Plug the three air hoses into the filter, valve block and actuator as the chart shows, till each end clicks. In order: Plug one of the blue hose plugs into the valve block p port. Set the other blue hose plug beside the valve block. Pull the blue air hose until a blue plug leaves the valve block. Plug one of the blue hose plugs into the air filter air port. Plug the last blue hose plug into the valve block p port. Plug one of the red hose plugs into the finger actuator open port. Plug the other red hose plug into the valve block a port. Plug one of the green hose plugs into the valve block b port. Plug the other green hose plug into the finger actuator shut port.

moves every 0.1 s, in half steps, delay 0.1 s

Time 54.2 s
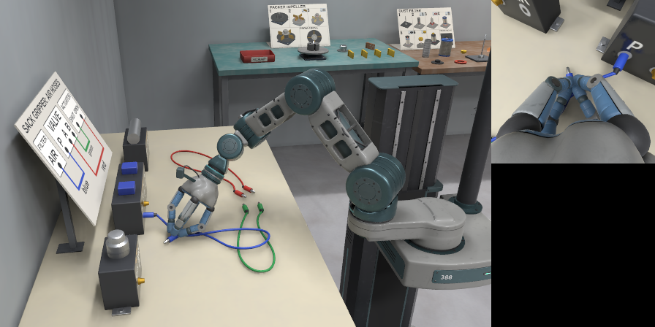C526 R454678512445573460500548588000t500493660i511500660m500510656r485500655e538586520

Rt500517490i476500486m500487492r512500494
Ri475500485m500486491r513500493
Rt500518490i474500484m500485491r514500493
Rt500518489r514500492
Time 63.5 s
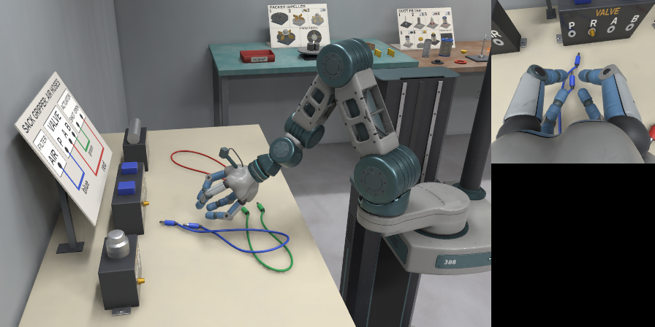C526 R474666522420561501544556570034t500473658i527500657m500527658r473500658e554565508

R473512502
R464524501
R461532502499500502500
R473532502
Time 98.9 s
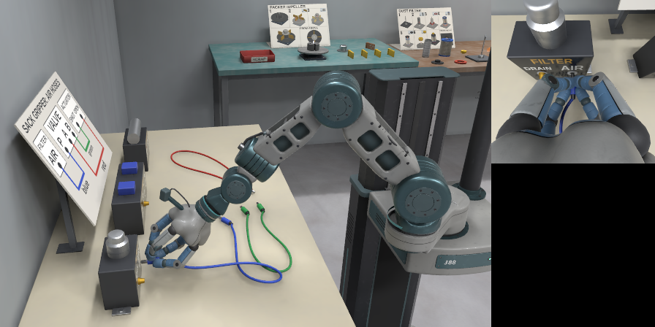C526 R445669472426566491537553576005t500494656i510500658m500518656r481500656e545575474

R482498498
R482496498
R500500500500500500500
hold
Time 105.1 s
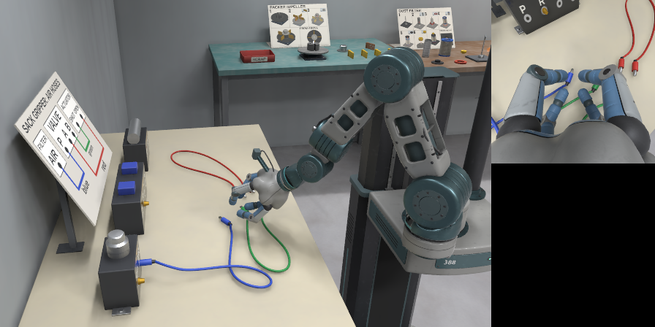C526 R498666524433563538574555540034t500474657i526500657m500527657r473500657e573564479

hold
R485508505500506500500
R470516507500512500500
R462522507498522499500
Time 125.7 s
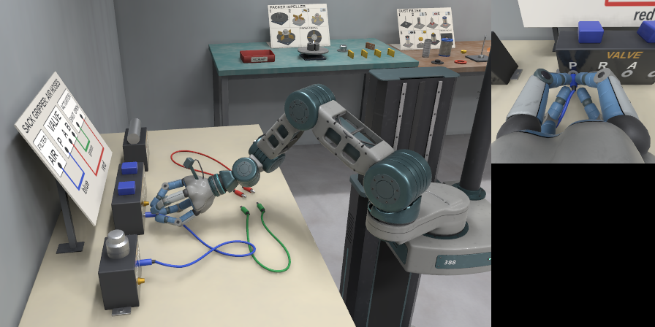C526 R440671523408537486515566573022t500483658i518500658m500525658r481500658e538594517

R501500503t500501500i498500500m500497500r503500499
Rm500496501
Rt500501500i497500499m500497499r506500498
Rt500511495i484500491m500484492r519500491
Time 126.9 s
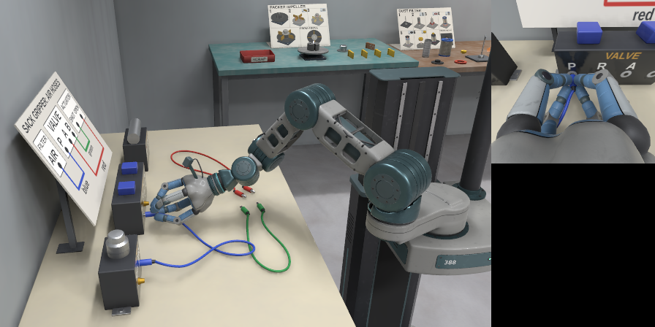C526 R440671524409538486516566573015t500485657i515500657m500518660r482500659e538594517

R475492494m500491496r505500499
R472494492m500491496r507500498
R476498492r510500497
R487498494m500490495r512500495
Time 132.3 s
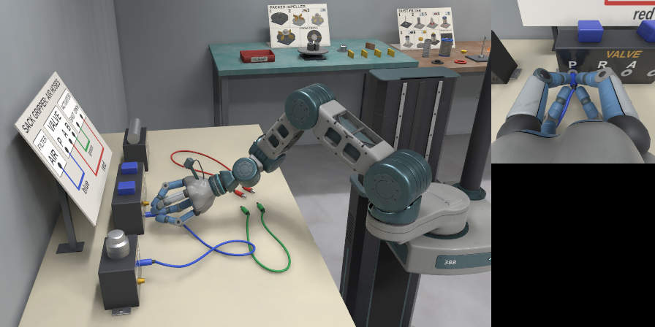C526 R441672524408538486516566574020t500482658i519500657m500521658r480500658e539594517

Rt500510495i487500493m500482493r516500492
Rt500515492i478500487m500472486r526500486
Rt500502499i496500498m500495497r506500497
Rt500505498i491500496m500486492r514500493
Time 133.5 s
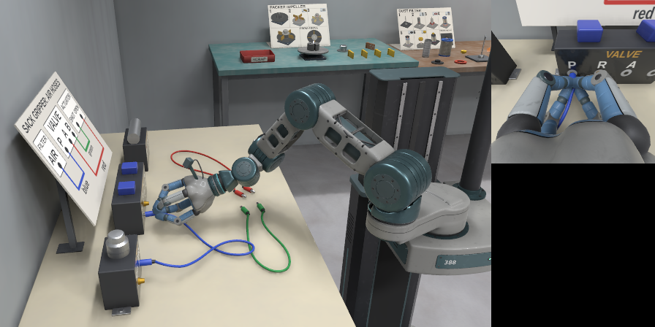C526 R440672524409538487517565574006t500491654i509500653m500516656r487500655e538594517

R471488494m500479487
R465490495
R462490493m500478487r522500487
R462490493t500512493i481500487m500475485r524500485
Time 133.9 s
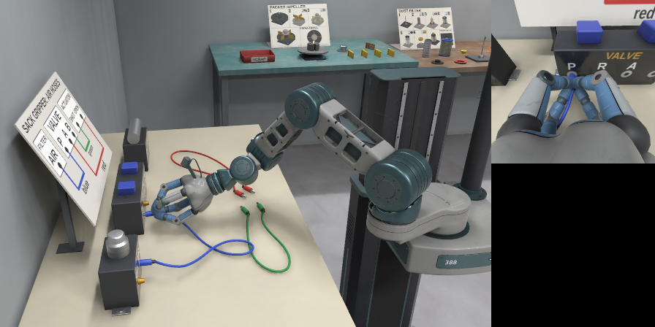C526 R439671524409540487518565573006t500491654i509500653m500516655r487500655e537593516

R464490494i481500488m500476486r524500486
R477490495t500504497i490500494m500484491r515500492
R488490497t500491502i507500501m500500499r499500500
R492490497t500484503i517500504m500509502r488500503
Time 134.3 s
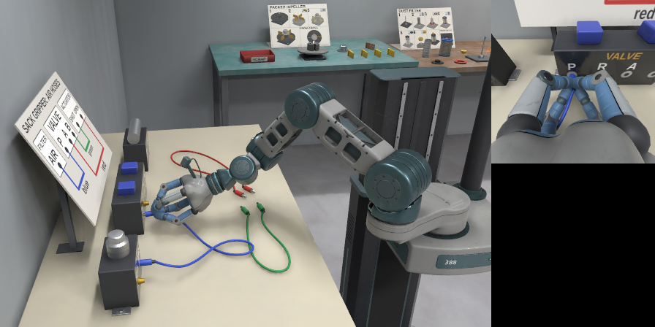C526 R439671524409539487517565574010t500489654i510500653m500518656r485500655e538593516

R494492499t500485503m500510502r487500503
Ri512500503m500508501r488500502
hold
Rm500501500r495500501
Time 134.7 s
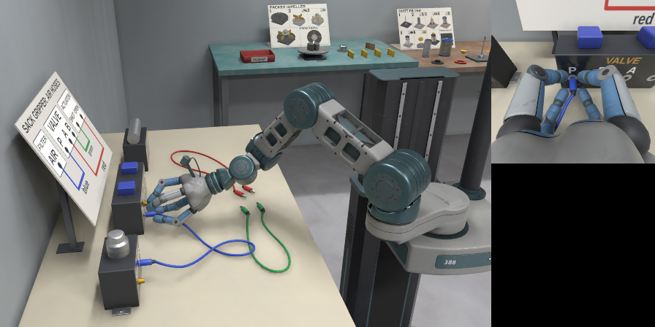C526 R438670523408538486516565574034t500474657i525500657m500527657r471500658e538593516

Rm500499500
R504500500m500499500r501500500
R511502502t500505498i492500497m500492497r509500496
R515504502t500502500i498500500m500498500r506500499
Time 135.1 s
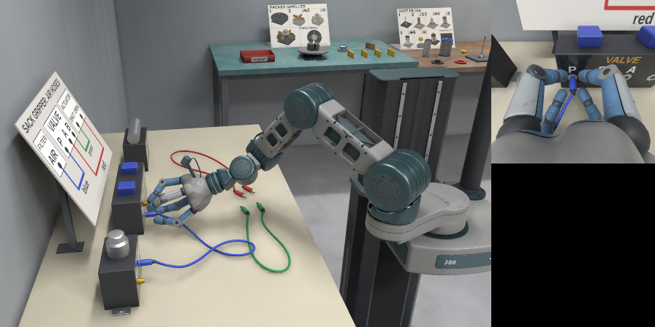C526 R439670524408538486516565574034t500474657i526500657m500527657r470500658e538593516

Rt500506498i490500496m500490496r511500496
R504502500t500512495i482500491m500481491r519500491
Rt500502500i497500499m500496499r503500499
Rt500503499i494500498m500493497r508500497
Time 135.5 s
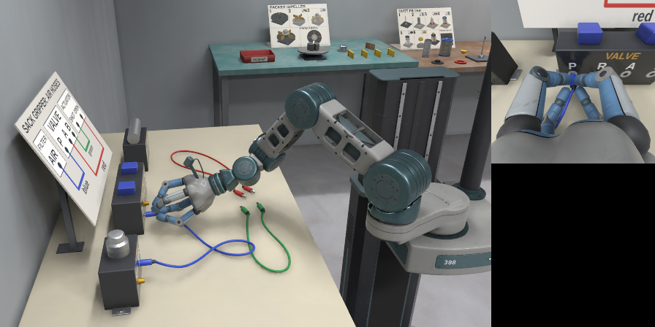C526 R441671524408538486516566574014t500484653i511500651m500517654r481500654e539593517

Rt500507497i490500495m500484492r517500492
Rt500513493i481500490m500477487r524500487
Rt500511494i484500491m500478487r523500487
Rt500509496m500479488
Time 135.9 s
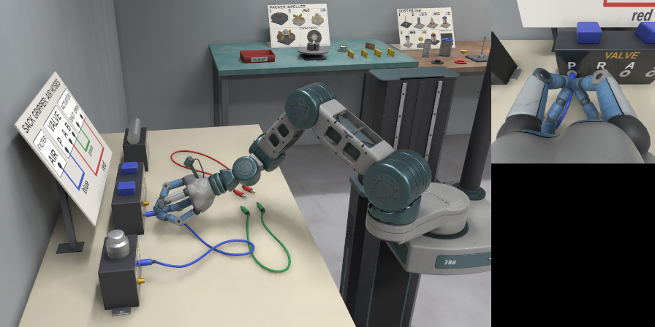C526 R441671524408538487516566574007t500488652i506500650m500515654r484500654e539593517

Rt500507497i491500495m500482490r518500490
Rt500503499i496500498m500487493r513500493
Rm500487494r513500494
Rt500505498i494500497m500486493r515500493
Ri493500496m500484491r516500491
Rt500507496i492500495m500483490r518500490
Rt500506497i493500496m500484491r516500491
Rt500502500i498500500m500489496r511500495
Rt500498502i504500503m500495499r505500498
Rt500498502i505500504m500497500r503500499
Rt500501500i502500501m500494498r506500497
Ri499500500m500492497r509500496
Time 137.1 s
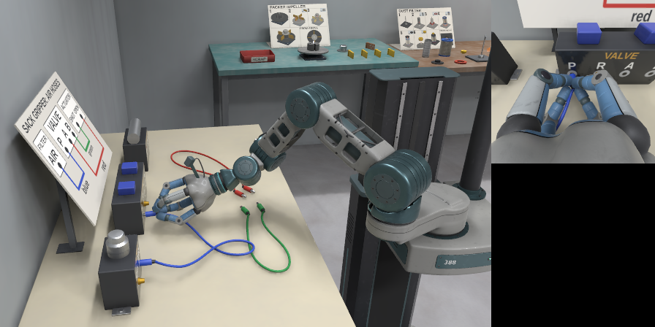C526 R441671524408538487516565574011t500486655i509500653m500516656r482500656e539593517

Rt500504498i497500498m500490495r510500495
R498500499t500504498i496500498m500489495r512500495
Rt500504498i495500498m500488495r513500494
Rt500504498i495500498m500487494r514500494
Rt500505498i494500497m500486493r515500493
Rt500506497i493500496m500485492r516500492
Rt500507496i492500495m500484491r517500491
Rt500507496i491500494m500483490r518500490
Rt500508496i490500494m500482490r519500490
Ri489500493m500481489r520500489
Rt500509495i488500493m500480489r521500488
Rt500510495i487500492m500479488r521500488
Rt500510494i486500491m500478487r522500487
Rt500511493m500477486r523500486
Rt500512493i485500490m500476485r524500485
Ri484500489m500475484r525500484
Rt500512493i483500489r526500484
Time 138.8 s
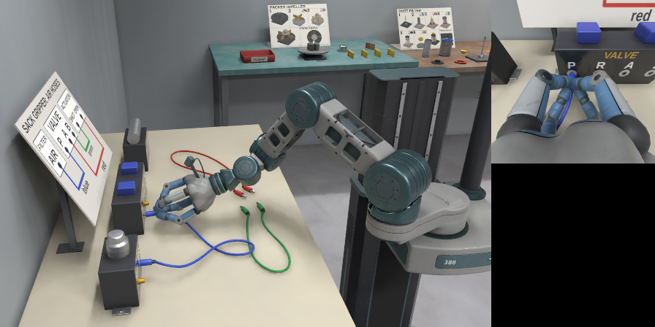C526 R441671524408538487516565574007t500488654i506500652m500514655r484500656e539593517

hold
hold
Rr525500484
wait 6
Rt500511494i486500490m500477486r523500486
Rt500507496i491500494m500483490r518500490
Rt500504498i496500498m500488494r512500494
Rt500503498i497500498m500489494r512500494
Rt500505498i495500497m500488494r513500493
Rt500506497i494500496m500486493r515500492
Rt500507497i493500496m500485492r516500491
R497500498t500507496i492500495m500484491r517500490
R495500497t500508496i491500495m500482491r518500490
R494500499t500509495i489500494m500481490r519500489
R492500497i489500493m500481489r520500488
R490500496t500510494i488500492m500480488r521500487
R484498495t500511494i487500492m500479488r522500487
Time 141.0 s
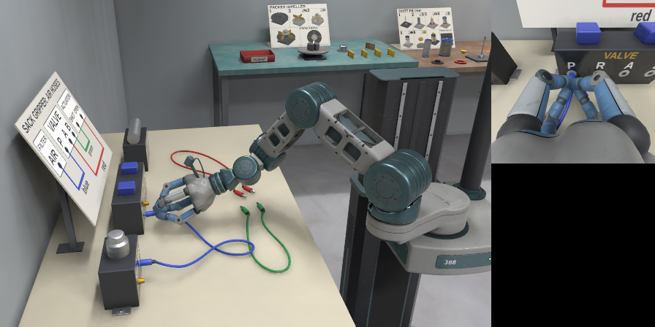C526 R441671524408538487517565574007t500488655i506500652m500514655r484500656e539593517

R480496495i486500491m500478487r523500486
R475496491t500512493i485500490m500477486r524500485
R470498491i484500489m500476485r525500484
R469498493t500513493m500475485r526500484
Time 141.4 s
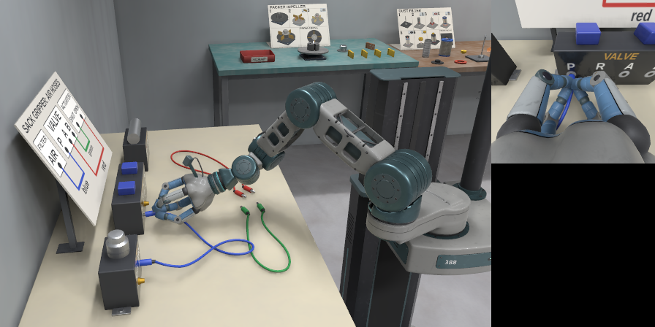C526 R440670524409539487517565574006t500488654i506500652m500514655r484500656e538593516

R469498493t500513492i484500489
R468498492
R466498491
hold
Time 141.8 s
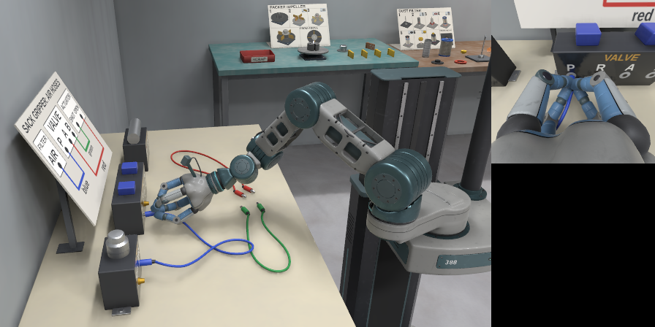C526 R439671524409539487518565574006t500489654i505500652m500513655r484500655e538593516

hold
hold
R478498491
R485498490
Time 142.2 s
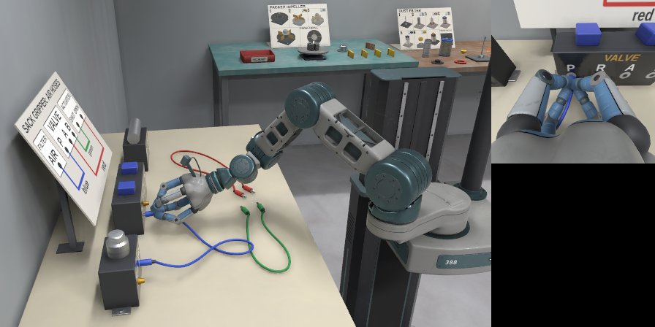C526 R439670524409539487518565574006t500489654i505500652m500514655r484500655e538593516

R489500491
R493500493
R490500494
R486500492
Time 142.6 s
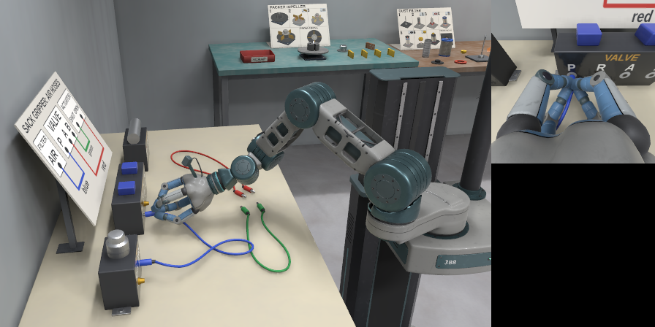C526 R440670524409538487517565574006t500489654i505500652m500514655r484500655e538593516

R482498491
R479500489
R477500488
R475498487
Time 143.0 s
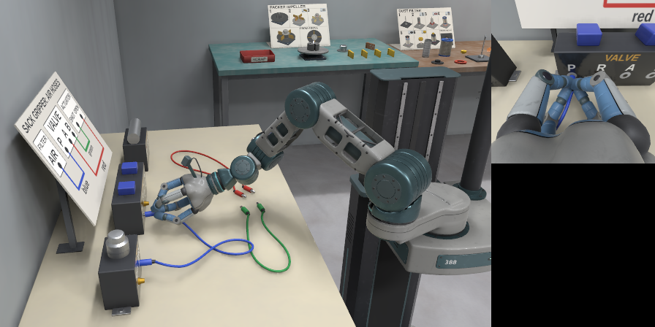C526 R439671524409539487517565574006t500489654i505500652m500514655r484500655e538593516

R476498490
hold
hold
R492498495t500511493i486500490m500477486r524500486
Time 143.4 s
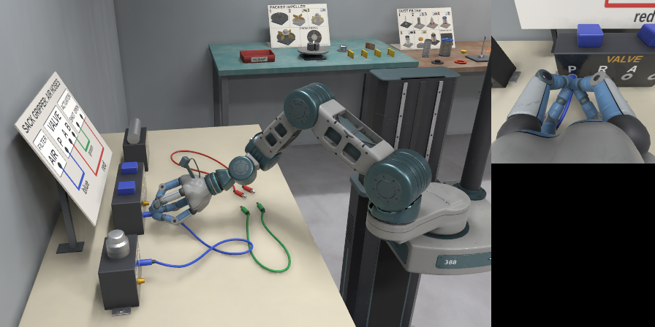C526 R438671523409539487517565574006t500489654i505500652m500514655r484500655e537593516

R498498496t500502498i498500498m500489494r512500494
R499498497t500490502i514500504m500505500r497500500
R501498498t500486503i521500506m500512502r490500502
Rt500488503m500512502r490500501
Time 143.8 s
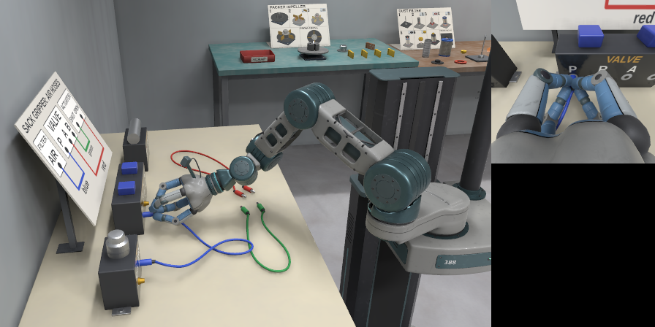C526 R439670523408538487516565574020t500480656i515500655m500519656r478500657e538593516

Rm500511502r492500501
Rm500504501
hold
R502500501m500498500
hold
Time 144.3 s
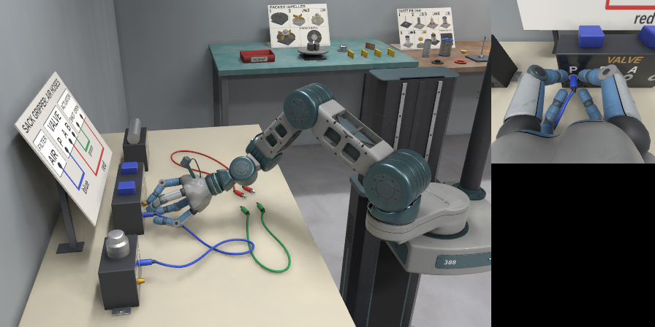C526 R439670523408538486516565574035t500474658i526500658m500528658r471500658e538593516

R503500502r501500500
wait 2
Rr501500500
Rr502500500
hold
R502494501r502500500
R506484501
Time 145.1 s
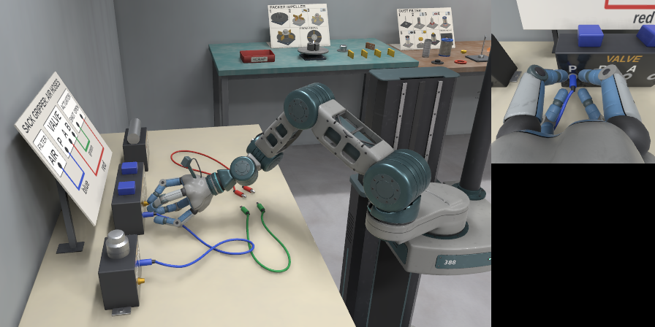C526 R439670523408538486516566574033t500474658i526500658m500527658r473500658e538593516

R512472503
R520458503r502500499
R526448504
R531444503
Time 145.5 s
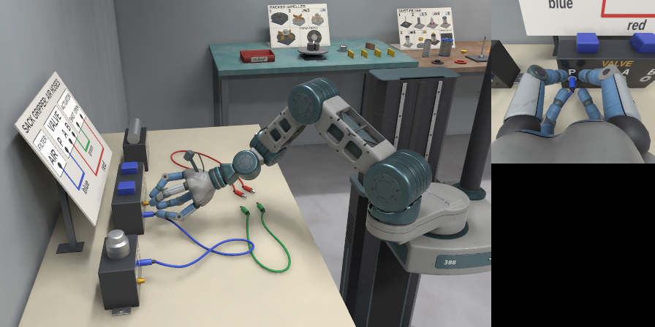C526 R442663524408537487516566574033t500474658i526500658m500527658r474500658e543587514

R527456502r499500500
R513478501r499500500
hold
hold
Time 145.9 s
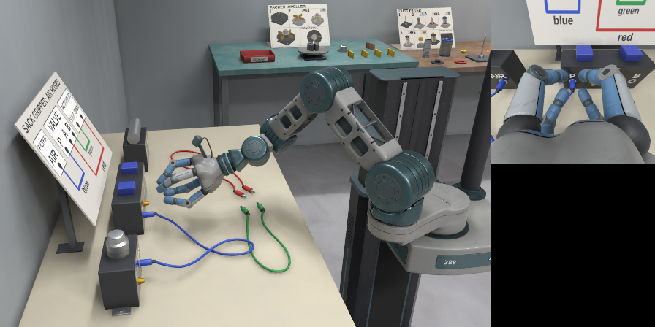C526 R447656525408538487516565574033t500474658i526500658m500527658r474500657e547582513

hold
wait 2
R498500499
hold
hold
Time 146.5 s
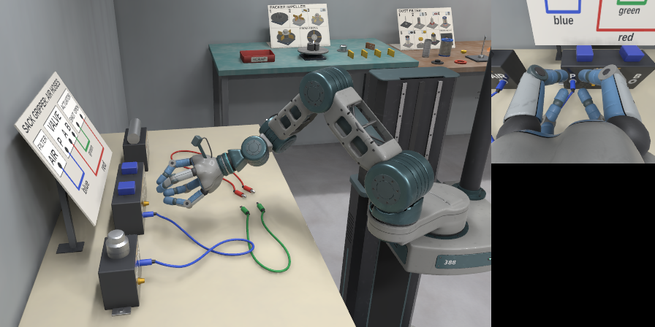C526 R446656525408538486516566574033t500474658i526500658m500527658r473500657e546582513

hold
B498500500
B493500500
R500500500 B485500500
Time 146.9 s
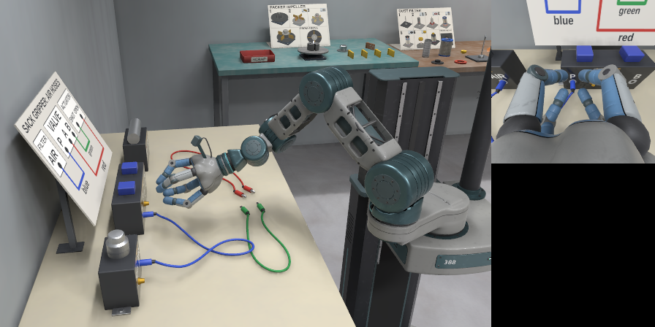C526 R446656525408538486516565574033t500474658i526500658m500527658r473500657e546582513

B477500500
B470500499
B463500499
B457500499
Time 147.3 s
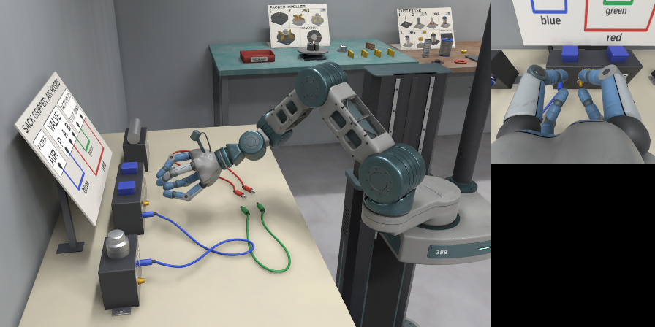C526 R444656538408538486516565574033t500474658i526500658m500527658r473500657e544582527

B451500499
B445500499
B440500499
B437500500
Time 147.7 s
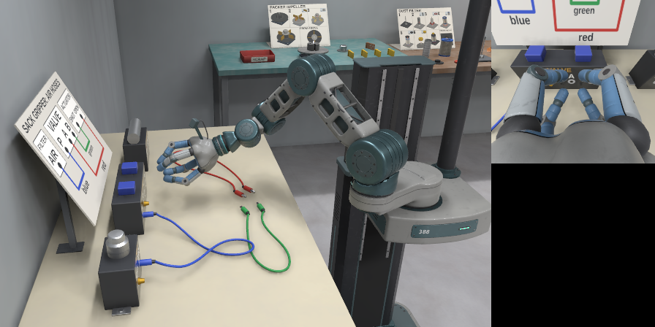C526 R441656562408538487516565574033t500474658i526500658m500527658r473500657e541582551

B434500500
B432500500
B430500500
B430500500
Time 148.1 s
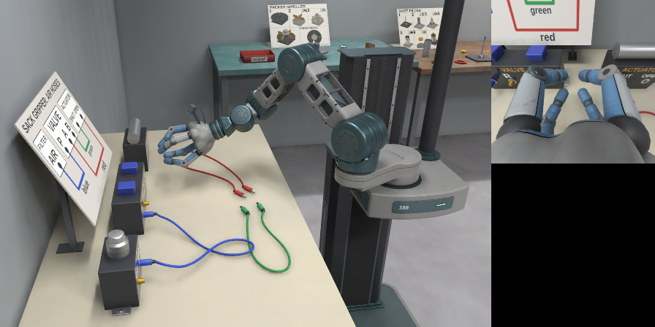C526 R436656592408538487516565574033t500474658i526500658m500527658r473500657e536582580

B431500500
B432500499
B434500499
B438500500
